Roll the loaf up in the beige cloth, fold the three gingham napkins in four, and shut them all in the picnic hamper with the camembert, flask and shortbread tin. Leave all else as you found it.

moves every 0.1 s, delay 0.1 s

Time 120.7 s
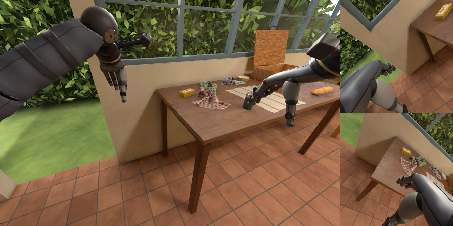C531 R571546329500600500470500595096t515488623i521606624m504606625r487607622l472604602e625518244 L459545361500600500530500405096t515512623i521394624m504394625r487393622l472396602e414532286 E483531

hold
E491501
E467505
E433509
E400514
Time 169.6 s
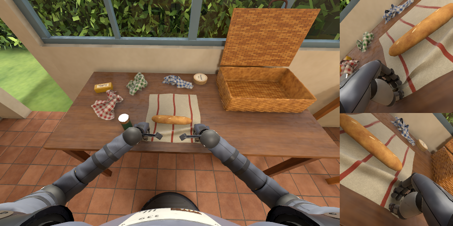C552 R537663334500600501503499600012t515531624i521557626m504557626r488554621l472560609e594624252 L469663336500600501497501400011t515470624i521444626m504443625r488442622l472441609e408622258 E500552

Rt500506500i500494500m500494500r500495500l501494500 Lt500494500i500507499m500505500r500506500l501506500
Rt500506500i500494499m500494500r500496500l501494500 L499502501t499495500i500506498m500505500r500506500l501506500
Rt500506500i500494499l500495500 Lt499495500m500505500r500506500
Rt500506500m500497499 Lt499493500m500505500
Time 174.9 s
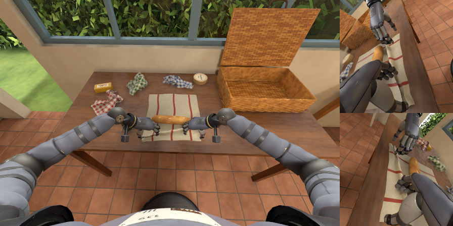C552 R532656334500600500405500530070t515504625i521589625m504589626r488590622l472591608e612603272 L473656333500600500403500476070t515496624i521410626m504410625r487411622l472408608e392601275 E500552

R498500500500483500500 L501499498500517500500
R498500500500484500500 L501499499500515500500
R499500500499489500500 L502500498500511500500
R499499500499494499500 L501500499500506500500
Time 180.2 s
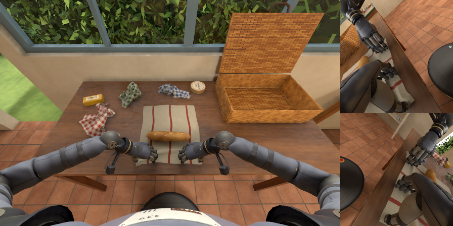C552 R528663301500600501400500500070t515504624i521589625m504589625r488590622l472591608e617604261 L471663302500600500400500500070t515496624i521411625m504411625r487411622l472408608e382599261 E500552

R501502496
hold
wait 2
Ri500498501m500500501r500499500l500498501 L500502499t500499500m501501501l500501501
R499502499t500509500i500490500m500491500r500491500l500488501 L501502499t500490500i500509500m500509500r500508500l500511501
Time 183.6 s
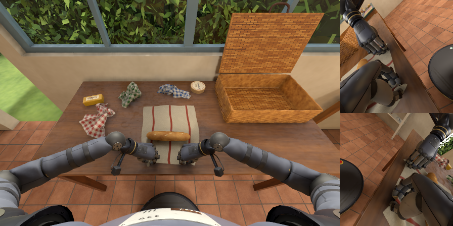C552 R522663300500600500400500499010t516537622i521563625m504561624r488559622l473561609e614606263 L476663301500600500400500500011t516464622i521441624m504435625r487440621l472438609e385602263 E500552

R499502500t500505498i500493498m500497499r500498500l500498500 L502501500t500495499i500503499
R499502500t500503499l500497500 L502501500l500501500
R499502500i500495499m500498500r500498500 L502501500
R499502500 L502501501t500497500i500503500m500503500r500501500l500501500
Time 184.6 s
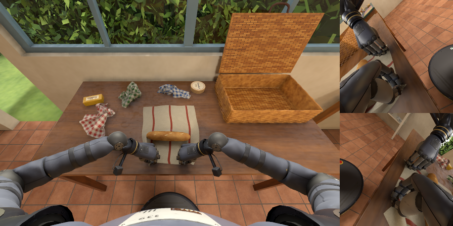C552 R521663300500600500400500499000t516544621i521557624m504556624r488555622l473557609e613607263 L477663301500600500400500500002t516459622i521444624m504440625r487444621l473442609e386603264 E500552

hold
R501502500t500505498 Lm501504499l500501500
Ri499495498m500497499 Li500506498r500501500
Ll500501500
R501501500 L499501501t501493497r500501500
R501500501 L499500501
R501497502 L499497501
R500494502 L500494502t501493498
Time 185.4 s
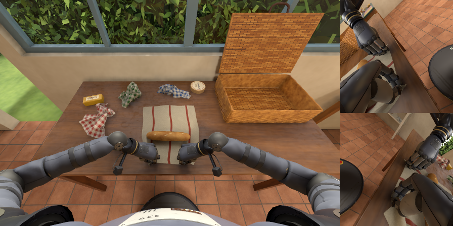C552 R521663300500600500400500499000t516544621i520557624m504555624r488553622l472555609e613607263 L477663301500600500400500500001t516459622i521444624m504441625r487446622l472445609e386603264 E500552

R500491502 L500491503
R500491502 L500490502
R500491502 L500491502m500503499r500501500l500501500
R500490502 L500491502t501492497
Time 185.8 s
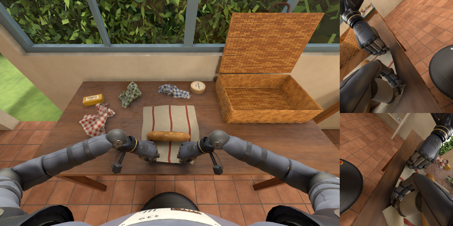C552 R521660301501600500400501499000t516544621i520557624m504555624r488552622l472555609e613606264 L477660302499600500400499500000t516458622i521444625m505442625r487447622l472445609e386602265 E500552

R500490502 L500491502
R500491502 L500491502i500507498
R500492502 L500491503
R500493502l500499500 L500492502
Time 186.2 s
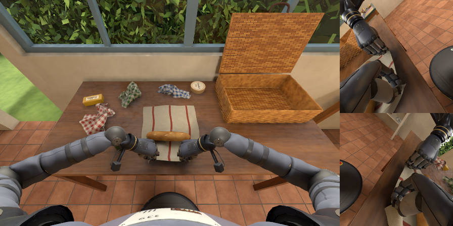C552 R521656302501600500400501499000t516544621i520557624m504555624r488552622l472555609e613605265 L477656303500600500400500500000t516458622i521444625m504443625r487447622l472446609e386601266 E500552

R500495501 L500495501m500503499r500501500
hold
hold
R500500500
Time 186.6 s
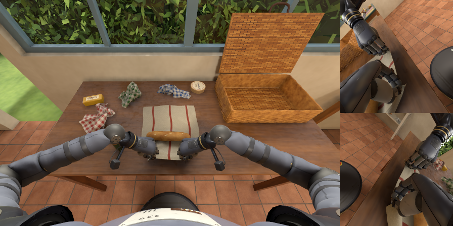C552 R521654302501600500400501499000t516544621i520557624m504555624r488552622l472554609e614605266 L477654303500600500400500500000t516459622i521445625m504443625r487448622l472446609e385600266 E500552

hold
Ll500501500
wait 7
R500499501 L500499501
R500498503499500501500 L500497502
R500494506 L500494506499500499500
R500491510498500500500 L500491510497500499500
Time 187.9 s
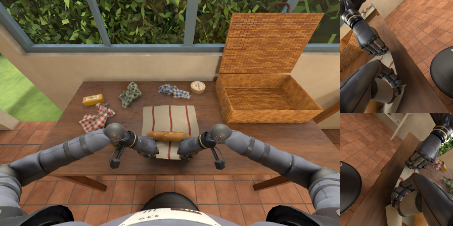C552 R521653303500600499400500499000t516544621i520557624m504555624r488552622l472554609e613605267 L477653304500600500400500500000t516459622i521445625m504443625r487448622l472447609e385600267 E500552

R500489512497500500500 L500489512497500500500
R500488513496500500500 L500488513497500501500
R500487513497500500500 L500487513496500500500
R500487513497500500500 L500487513496500500500
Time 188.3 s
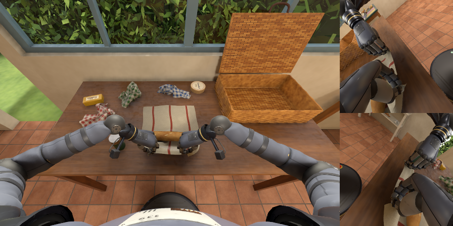C552 R521649307500600495400500499000t516544621i520557624m504555624r488552622l472554609e612604271 L477649308500600496400500500000t516459622i521445625m504443625r487448622l472447609e387599271 E500552

R500489514497500500500 L500489513497500500500
R500490514496500500500 L500490514497500500500
R500492515496500499500 L500492516497499500500
R500493517497500500500 L500493517497499500500
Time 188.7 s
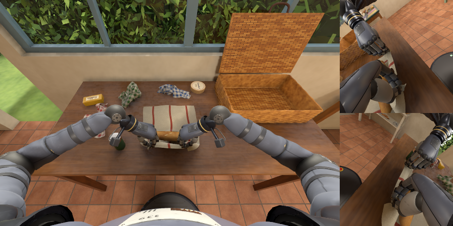C552 R521643314500599490400500499000t516544621i520557624m504555624r488552622l472554609e610602276 L477643315500599490400500500000t516459622i521445625m504443625r487448622l472447609e389598275 E500552

R500493517497500500500 L500493517496500500500
R501493517497500500500 L499493516496500500500
R500493516496500500500 L500493517497500500500
R500493516496500500500 L500494517497500500500
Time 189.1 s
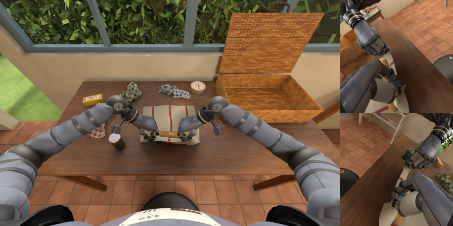C552 R521640321500599485400500499000t516544621i520557624m504555624r488552622l472554609e606601281 L477640322500599484400500499000t516459622i521445625m504443625r487448622l472447609e393597281 E500552

R500493517497500500500 L500494517497500500500
R500495517497500500500 L500495516496500500500
R500498517497501500500 L500497517497500501500
R500501517496500499500 L500501517497500501500
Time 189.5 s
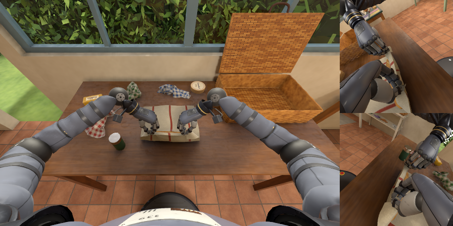C552 R521638327500598480400500499000t516544621i520557624m504555624r488552622l472554609e602600287 L477638328501598480400500499000t516459622i521445625m504443625r487448622l472447609e397596286 E500552

R500503517496500499500 L500503517496500500500
R500505517497500500500 L500505517496500500500
R500506517497500500500 L500505518497500500500
R501505517497500500500 L500505517497500500500
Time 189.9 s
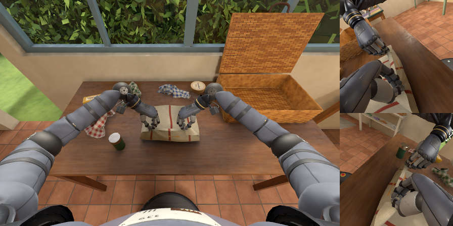C552 R521639334500597475400500500000t516544621i520557624m504555624r488552622l472554609e597599291 L477639335500597474400500499000t516459622i521445625m504443625r487448622l472447609e402596291 E500552

R500506517497500500500 L500506516497500500500
R500507516497500500500 L500507516497500500500
R500509514497500500500 L500509515498500500500
R500511513 L499511513498500500500
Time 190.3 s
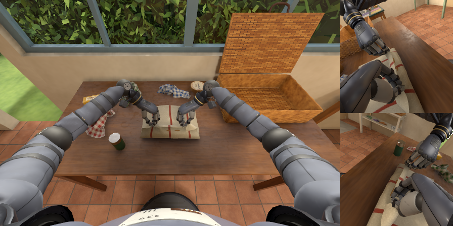C552 R521642342500595469400500499000t516544621i520557624m504555624r488552622l472554609e591598296 L477642343500595469400500500000t516459622i521445625m504443625r487448622l472447609e409596295 E500552

R500513512499500500500 L500513511
R500513511499500499500 L500513511499500501500
R500512510499500499500 L500512511499500501500
R500511509499500500500 L500511509
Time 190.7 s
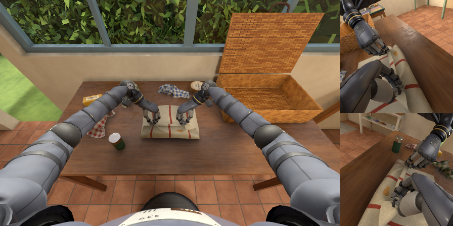C552 R521648347500594467400500499000t516544621i520557624m504555624r488552622l472554609e585598299 L477648348500594467400500500000t516459622i521445625m504443625r487448622l472447609e415596299 E500552

R500507506 L500508506500500500500
R500503504 L500504503
R500501501 L500501501500500500500
hold
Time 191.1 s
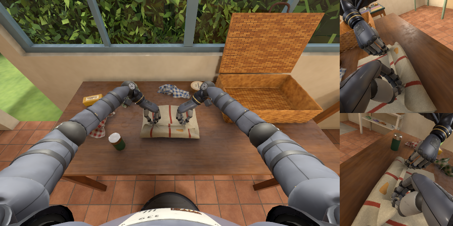C552 R521650350500594466400500499000t516544621i520557624m504555624r488552622l472554609e581598300 L477651350500594466400500500000t516459622i521445625m504443625r487448622l472447609e418596300 E500552

hold
hold
R500501501 L500500501
R500502502 L499501502
R500503504 L500504504
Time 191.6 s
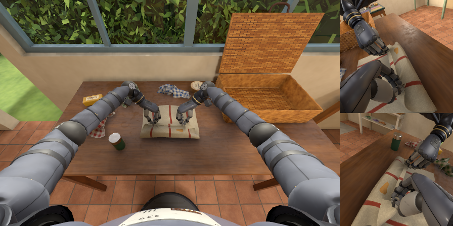C552 R521651350500594466400500500000t516544621i520557624m504555624r488552622l472554609e581598301 L477651351500594466400500500000t516459622i521445625m504443625r487448622l472447609e419596301 E500552

R500506506 L500507506
R500508507 L500509507
R500510507 L500510507
R500511506 L500511506
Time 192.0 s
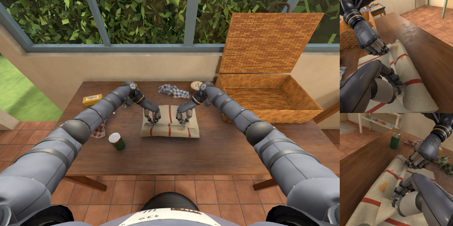C552 R521653352500594466400500500000t516544621i520557624m504555624r488552622l472554609e578597302 L477653353500594466400500500000t516459622i521445625m504443625r487448622l472447609e422596302 E500552

R500511504 L500511504
R500511503 L500511503
R500510503 L500510502
R500507502 L500507502
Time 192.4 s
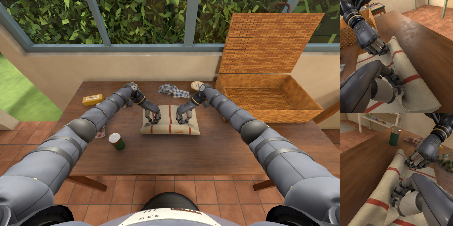C552 R521657354500594466400500500000t516544621i520557624m504555624r488552622l472554609e574597303 L477657355500594466400500500000t516459622i521445625m504443625r487448622l472447609e427596303 E500552

hold
R500501500
L500500500
hold
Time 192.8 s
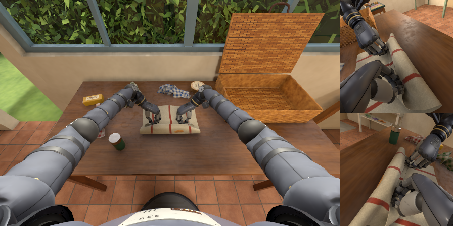C552 R521660355500594466400500500000t516544621i520557624m504555624r488552622l472554609e572597304 L477660356500594466400500500000t516459622i521445625m504443625r487448622l472447609e428596304 E500552

hold
R502500500l500501500 L499500500l500499500
R503500500t500497501i501500500m500504501r499506501l499506501 L497500500t500499499i499500499m500497500r500494501l499494501
R504500500t499484503i501511501m500514501r500512500l498515501 L496500500t499514502i500488501m500487501r500485501l498484501
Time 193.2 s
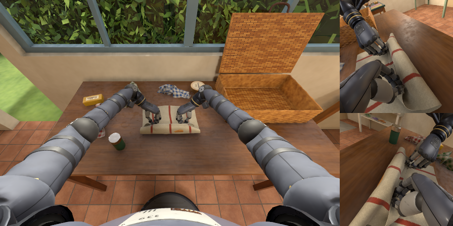C552 R521660355500594466400500500000t516544621i520557624m504555624r488553622l472554609e572597304 L477660356500594466400500500000t516459622i521445625m504443625r487448622l472446609e428596304 E500552

R504500500t499475503i501519501m500520501r500523500l500518500 L496500500t499523502i500481501m500486500r500481500l500479500
R504499501t499478502i500517501m500517500r500517499l501515500 L496500500t499522502i500481501m500485501r500481499
R503499501i500512500r500512500l501510499 L497500501m500491500l501490499
R503500501t500495500i500506500l501507499 L497500501l501495499
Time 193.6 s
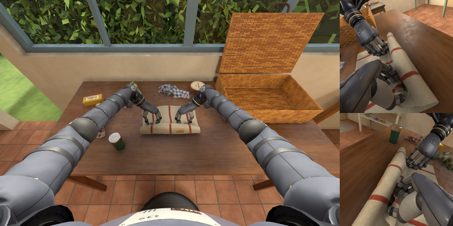C552 R523660355500594466400500500040t515520624i521575626m504575625r487574622l472574610e573597303 L475660356500594466400500500039t515480625i521426626m504426625r487426622l472425610e428596304 E500552

R504500500i500501500r500502500 L497499500
R504500500 L496499500
R504500500 L496500500
R503500500 L496500501
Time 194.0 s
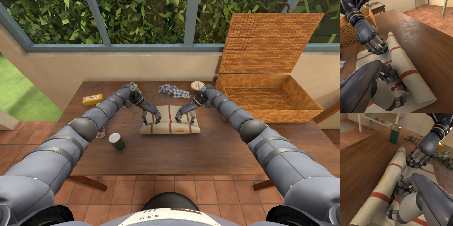C552 R524660355500594466400500500045t515517624i521578626m504577625r487577622l473579609e573597304 L474660356500594466400500500045t514483625i521423626m504424625r487423622l472421609e427595304 E500552

R503500501 L497500501
hold
hold
hold
R500498500 L499499500
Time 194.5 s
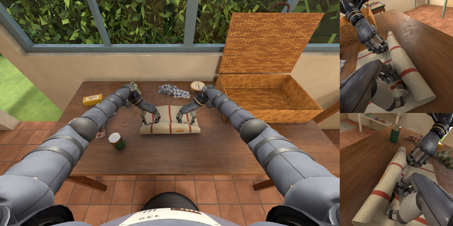C552 R525660356500594466400500500045t515517624i521577626m504577625r487577622l473579609e573597304 L473660356500594466400500500045t514483625i521423626m504424625r487423622l472421609e427595304 E500552

R500497500 L499497500
R501493502502500500500 L499493502502500500500
R501489503503500500500 L499489503503500500500
R501486503504500500500 L499485503504500500500e486495499
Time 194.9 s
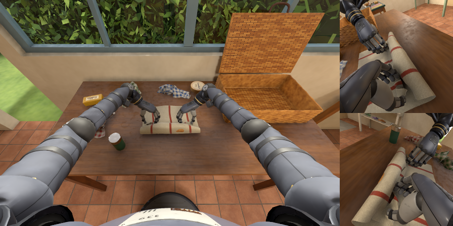C552 R525658356500595468400500499045t515517624i521577626m504577625r487577622l473579609e575596303 L472658357500595468400500500045t514483625i521423626m504424625r487423622l472421609e426595304 E500552

R502484503504500500500 L499484503504500500500
R503483501505502500500e519497496 L497484502505498500500
R505483499506504500500 L496483499506496500500
R508482495508506499500 L493481494508494501500
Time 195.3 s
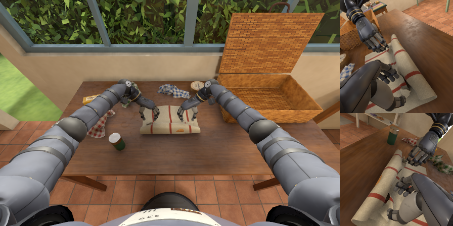C552 R526651357500597475400500501045t515517624i521577626m504577625r487577622l473579609e581596302 L471651358500597474400500498045t514483625i521423626m504424625r487423622l472421609e420593302 E500552

R510479492510508499500 L491479491510492501500
R511478490510510499500 L489479488510490501500
R511479489510511499500 L489479487510489501500
R510480490510510499500 L491480489510490501500
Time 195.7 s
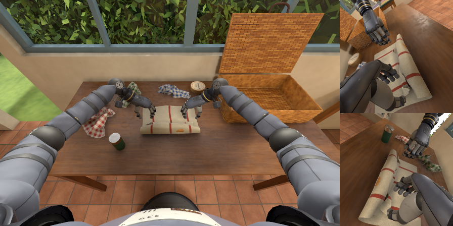C552 R531643355500599489401501514045t515517624i521577626m504577625r487577622l473579609e595596295 L467643355500599489401499485045t514483625i521423626m504424625r487423622l472421609e404594294 E500552

R509482492508508499500 L492482491508492501500
R506488494505505500500 L495488493505495500500
R503494497503503500500 L497494497503497500500
L499499499
